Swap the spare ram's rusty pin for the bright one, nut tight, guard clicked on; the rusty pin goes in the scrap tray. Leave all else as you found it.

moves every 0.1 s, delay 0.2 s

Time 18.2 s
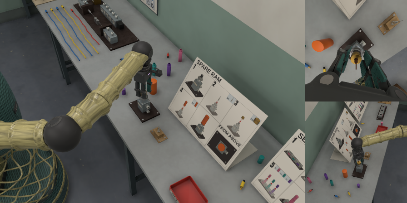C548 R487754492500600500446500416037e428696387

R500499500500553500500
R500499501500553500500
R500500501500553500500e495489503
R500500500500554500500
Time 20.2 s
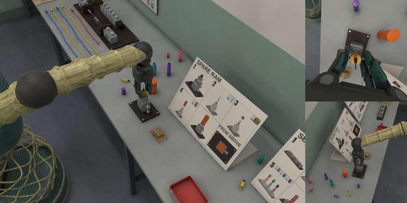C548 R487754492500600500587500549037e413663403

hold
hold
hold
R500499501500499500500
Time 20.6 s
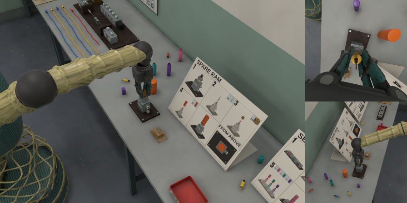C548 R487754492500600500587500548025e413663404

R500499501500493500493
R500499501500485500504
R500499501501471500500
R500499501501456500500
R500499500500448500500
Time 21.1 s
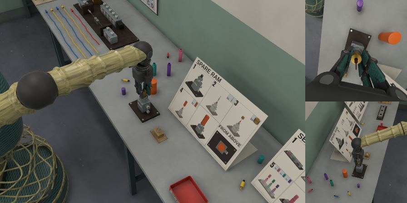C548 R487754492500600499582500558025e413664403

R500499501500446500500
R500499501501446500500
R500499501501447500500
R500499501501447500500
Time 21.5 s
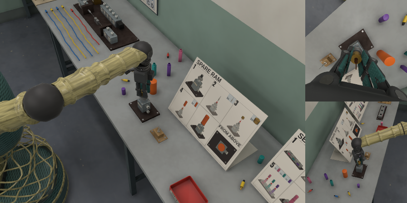C548 R487754492500600499513501599025e419674395

R500499501500446500500
R500499501500446500500
R500499501500447500500
R500499501500447500500
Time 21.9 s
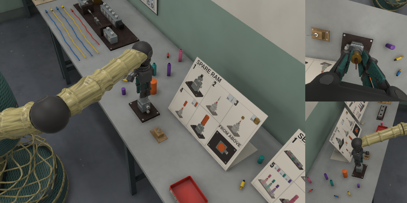C548 R487754492500600500437501578025e422682391

R500499501500447500500
R500499501500447500500
R500499501500446500500
R500499501500446500500
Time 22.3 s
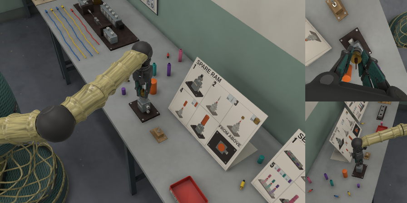C548 R487754492500600500401500510025e425689389

R500498501500446500500
R500498501500446500500
R500498501500447500500
R500498501500447500500
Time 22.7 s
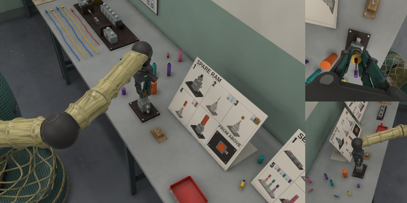C548 R487754492500600500418500443025e427693387

R500498501500446500500
R500498501500448500500
R500498501500448500500
R500498501500449500500
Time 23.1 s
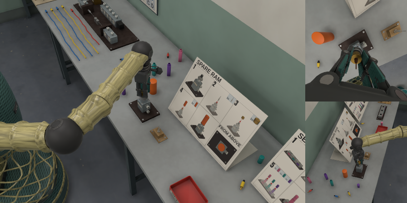C548 R487754492500600500484500401025e429699386

R500498501500449500500
R500498501500462500500
R500498501500483500500
R500498501500496500500
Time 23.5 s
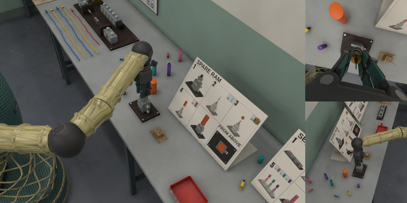C548 R487754492500600500557500418025e430704386

hold
R500500500
hold
hold
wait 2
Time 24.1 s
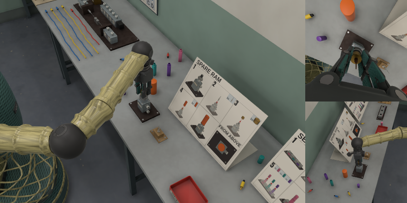C548 R487754492500600500569500428025e431704386

R500499501500501500513
R500498501500503500500
R500498501500508500500
R500499501500516500500
R500500501500530500500
R500500500500544500500
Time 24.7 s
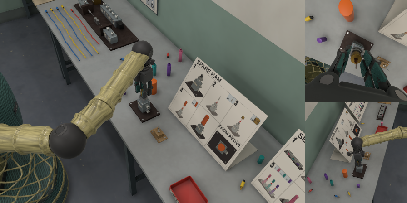C548 R487753492500600500565500424038e431704386

R500499500500549500500
R500499500500551500500
R499500500500552500500
R499500499500552500500
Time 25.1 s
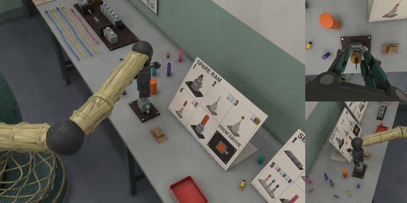C548 R487753493500600500512500401038e429700387

R500500500500553500500
R500499500500553500500
R500500500500553500500
R499499500500553500500
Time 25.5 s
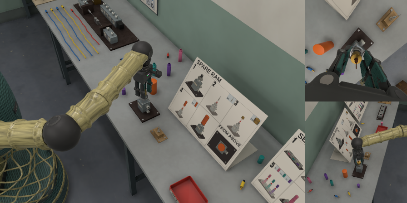C548 R487753492500600500438500422038e427694387

R500500501500553500500
R500499501500553500500
R500499500500553500500
R500499500500553500500
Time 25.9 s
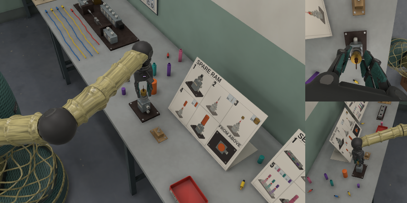C548 R487754492500600500400500491038e425688389

R499500500500552500500
R500500500500553500500
R500500500500553500500
R500499500500553500500
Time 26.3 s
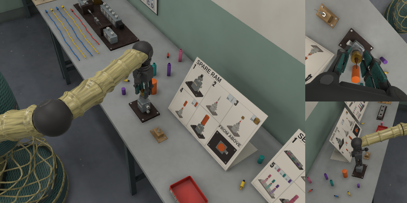C548 R487754492500600500424500565038e422681392

R499499500500553500500
R499499500500553499500
R500500500500552500500
R500500501500553500500
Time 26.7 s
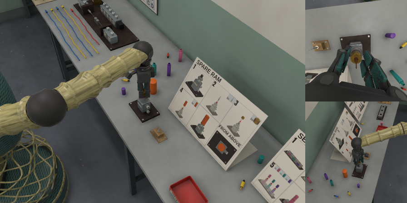C548 R487754492500600500495500600038e418673396

R500500501500554500500
R499499500500552500500
R500499500500535500500
R500499500500514500500
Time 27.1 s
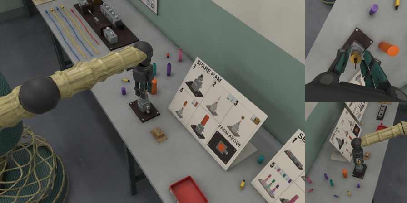C548 R487754492500600500575500567038e413663403

hold
hold
hold
hold
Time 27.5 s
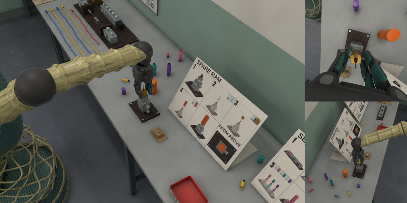C548 R487754492500600500587500548038e412662405

R500500500500500500481
hold
hold
hold
R500500501500497500500
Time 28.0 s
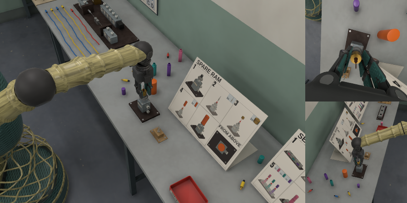C548 R487754492500600500587500549025e412662404

R500500501500490500493
R500500501500478500504
R500500501500463500500
R500500501500451500500
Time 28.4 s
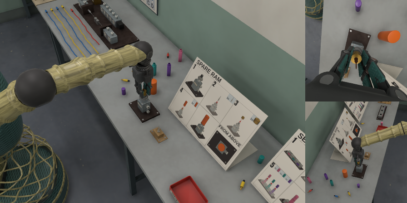C548 R487754492500600500584500554025e412663404

R500500501500447500500
R500500501500447500500
R500500501500446500500
R500500501501446500500
